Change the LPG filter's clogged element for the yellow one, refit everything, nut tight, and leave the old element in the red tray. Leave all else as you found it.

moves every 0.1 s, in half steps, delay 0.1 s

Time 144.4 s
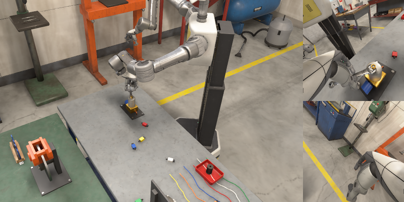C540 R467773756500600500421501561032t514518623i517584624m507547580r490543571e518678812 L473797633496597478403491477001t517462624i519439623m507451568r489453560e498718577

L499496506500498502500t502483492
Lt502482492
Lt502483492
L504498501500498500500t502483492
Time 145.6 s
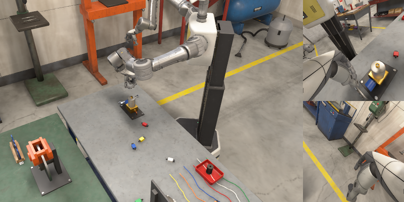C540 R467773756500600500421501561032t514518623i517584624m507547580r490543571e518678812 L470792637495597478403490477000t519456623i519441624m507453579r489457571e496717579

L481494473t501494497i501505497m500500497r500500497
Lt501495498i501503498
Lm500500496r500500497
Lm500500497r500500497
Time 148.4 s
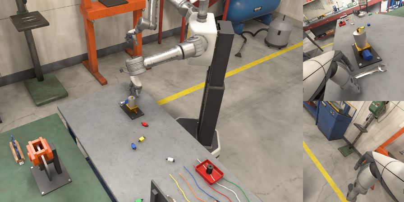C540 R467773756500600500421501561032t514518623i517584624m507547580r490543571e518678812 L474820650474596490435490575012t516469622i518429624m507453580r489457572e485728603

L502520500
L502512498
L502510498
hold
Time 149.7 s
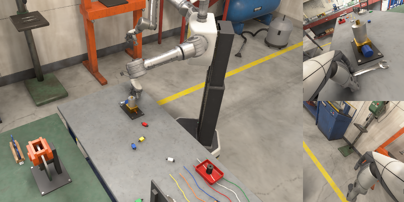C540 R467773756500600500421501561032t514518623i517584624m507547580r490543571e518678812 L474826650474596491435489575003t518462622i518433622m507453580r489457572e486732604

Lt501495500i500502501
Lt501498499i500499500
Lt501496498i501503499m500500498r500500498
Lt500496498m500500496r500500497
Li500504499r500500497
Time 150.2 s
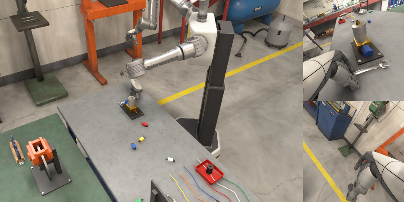C540 R467773756500600500421501561032t514518623i517584624m507547580r490543571e518678812 L474826650474596491435489575000t518459622i519434622m507453580r489456571e486732604

Lt500496499m500500497r500500497
Lt500496499m500500497r500500497
Lt500496499r500499497
L500498500
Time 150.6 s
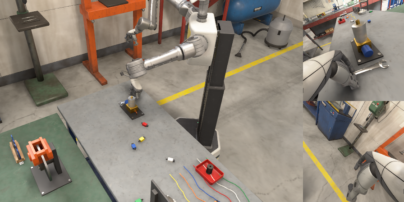C540 R467773756500600500421501561032t514518623i517584624m507547580r490543571e518678812 L474826650473596491435489575000t518458622i519435622m507453575r489456567e486732604

L497490503
L488488510500498500500
L474492517500494500500
L461496518500490500500t500495498i501505499m500499498r500499498
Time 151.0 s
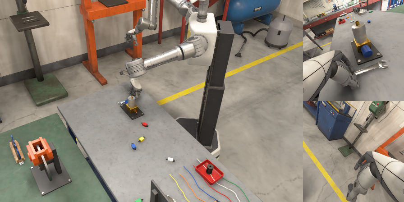C540 R467773756500600500421501561032t514518623i517584624m507547580r490543571e518678812 L473825651474596491434489575000t518458622i519435622m507453574r489455565e486731604

L454498512500488500500t500497499i501503500m500500497
L451498497500484500500t500497499m500500498
L449498482500482500500t500497499i500503499m500500499
L449498470500480500500t500497499
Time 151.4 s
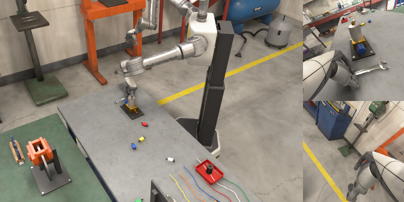C540 R467773756500600500421501561032t514518623i517584624m507547580r490543571e518678812 L463825653475596488428490568000t518458622i519436623m507453571r489455563e484732609

L450498466500480502500t500496498i500504498
L452498467500480502500t500497499i500503499
L452498469500480502500t500496498i501503498
L452498467502478500500t500497499
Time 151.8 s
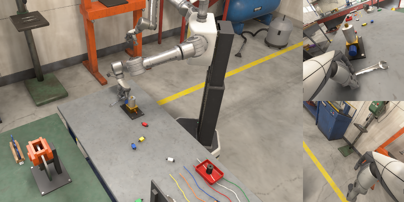C540 R467773756500600500421501561032t514518623i517584624m507547580r490543571e518678812 L452825646477596484418490557000t518458622i519436623m507452571r489455563e484732609

L455498465502474502500t500496498i501504498
L461498463500470502500t500495498m500500499r500500499
L465498463500466502500t500494498i500505498m500499498r500499498e496506518
L471498463500464500500t500493497i501506497
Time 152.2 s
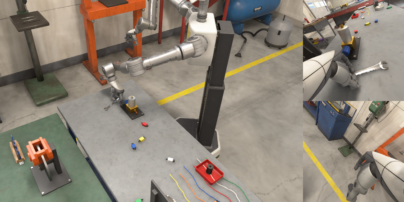C540 R467773756500600500421501561032t514518623i517584624m507547580r490543571e518678812 L443825639480596481409489541000t518458622i519436623m507452571r489454563e484733609

L477496464500462500500t500492497i501507497m500499498r500499498
L483498465500462500500t500492497i501508497
L487498466500462502500t500492497
L491498465500462502500t500492497m500500499
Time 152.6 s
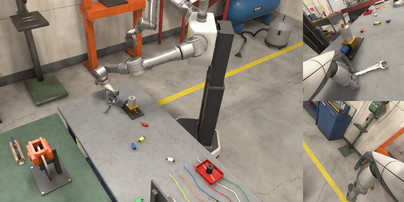C540 R467773756500600500421501561032t514518623i517584624m507547580r490543571e518678812 L437825631487596476402490514000t518458622i519436623m507451569r489453561e484734611

L496496464500460502500t500493497i501506497
L504498464500462500500t500494497i501505497
L512498466500462500500t500497499i501502499
L518498467500464500500t500497499m500501502r500501501
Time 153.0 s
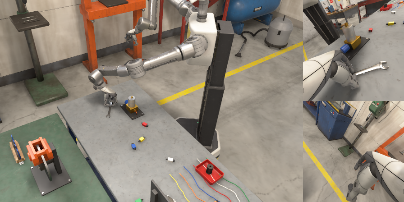C540 R467773756500600500421501561032t514518623i517584624m507547580r490543571e518678812 L436825624493596473402489486000t518458623i519436623m507451568r489453561e485736609

L520496468500468500500t500497499r500501502e508496473
L521500472500472500500t500497499m500501503e507496477
L517502479500478500500t500496498i500503498
L513504489500488500500t500497499
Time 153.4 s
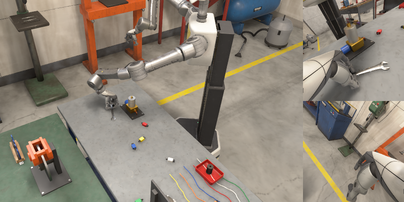C540 R467773756500600500421501561032t514518623i517584624m507547580r490543571e518678812 L439825617500596472408489463000t518458623i519436623m507452570r489454562e487735602

L507502495500496500500t500497499r500500501
Lt500496499
L504500499t500495498i500504498m500499499r500500499
L504500499500500500500t500494498i501505498m500499498
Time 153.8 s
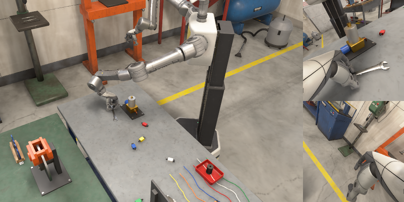C540 R467773756500600500421501561032t514518623i517584624m507547580r490543571e518678812 L441826616501596472410489458000t518459622i519436622m507452571r489454563e488735600

Lt500493498i501506498r500499498
Lt500496499i500503499r500499500
Lt500501500i499500500m500501501r500500501
Li500499500
Lt500501500
Lt500501500i500498500m500500501
Lt500502500i500498500
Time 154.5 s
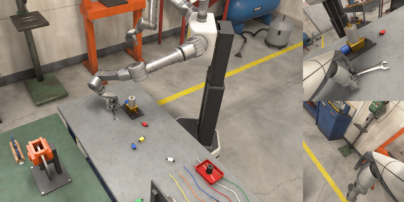C540 R467773756500600500421501561032t514518623i517584624m507547580r490543571e518678812 L441826616502596472410489458000t518460622i519435623m507452570r489454563e488735599

Lt499506500i499494500m500500501r500500501
Lt498511500i499492501m500501505r500502504
Lm500500506r500502506
Lt499505500i499495501m500500506
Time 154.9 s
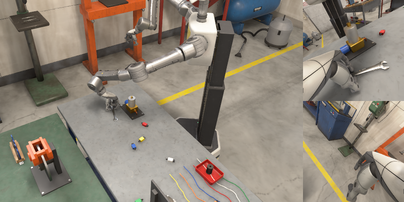C540 R467773756500600500421501561032t514518623i517584624m507547580r490543571e518678812 L441826616502596472410489458010t517467622i518429622m507453573r489455565e488735600

Li499496501m500500505r500501504
Li499496501r500500503
L502488500i499496502
L504466501i499496502r500500501
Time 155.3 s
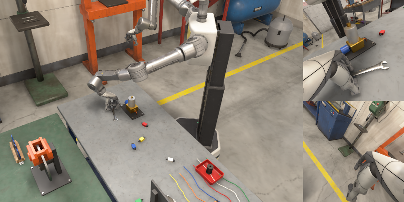C540 R467772756500600500421501561032t514518623i517584624m507547580r490543571e518678812 L441826616502596472410489458014t516470622i518426623m507453579r489456570e488735600

L502438498i500500501
L502416500i500503499
L504402499502496498500t500502500i501502499e501444476
L509398498504490499500i500502499e505440470
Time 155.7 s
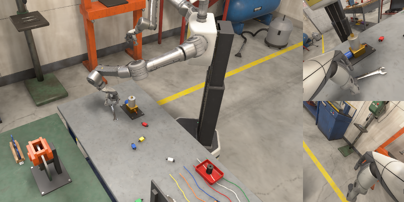C540 R467773756500600500421501561032t514518623i517584624m507547580r490543571e518678812 L441812616501596472410489458015t516470622i517425624m507453580r489456571e489728594

L512408494506486499500t499504500i500498500e512448466
L514424493506482499500e516462467
L516438493508480500500t500503500i500497500e518470467
L516448493508478500500t499504500i499497500e517474471
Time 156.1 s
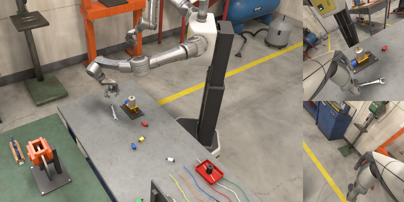C540 R467772756500600500421501561032t514518623i517584624m507547580r490543571e518678812 L443795615504597476415491448019t516474622i517424624m507453580r489456571e492716585

L516456493508478500500
L516458493510478500500t499505500i499496500
L516464493510480502500t500502500i500498500
L516462493508480502500t499505501i499495501
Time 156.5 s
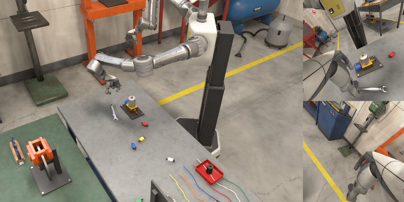C540 R467773756500600500421501561032t514518623i517584624m507547580r490543571e518678812 L446786614506598484424494435025t515478622i517420624m507453580r489456571e497711578

L518464494508480502500t500502500i500498500
L516464493507480504500t499505502i500495502
L513472495505484503500t499503502i500496502
L509484498504492501500t499503502
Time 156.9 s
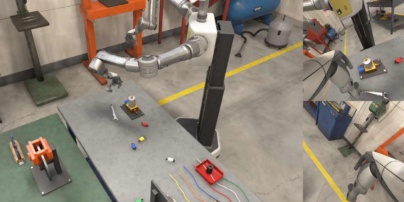C540 R467772755500600500421501561032t514518623i517584624m507547580r490543571e518678812 L449779612505599489434495425031t514482624i516416625m507453580r489456571e503707570

Li500499501
Lt500501501
hold
hold
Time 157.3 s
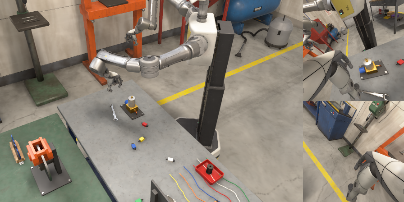C540 R467773756500600500421501561032t514518623i517584624m507547580r490543571e518678812 L449778612506599491436496424035t514484625i516414627m507453580r489456571e505706568

hold
hold
L502498500
hold
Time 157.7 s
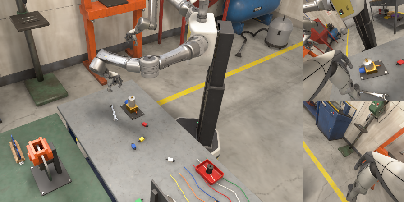C540 R467772755500600500421500561032t514518623i517584624m507547580r490543571e518678812 L449778612506599491436496424035t514485626i516414627m507453580r489456571e505706568

hold
hold
hold
hold
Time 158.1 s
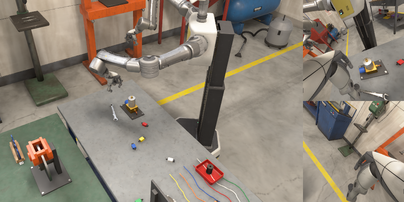C540 R467773755500600500421501561032t514518623i517584624m507547580r490543571e518678812 L449778612506599491436496424035t514485626i516414627m507453580r489456571e505706568

done
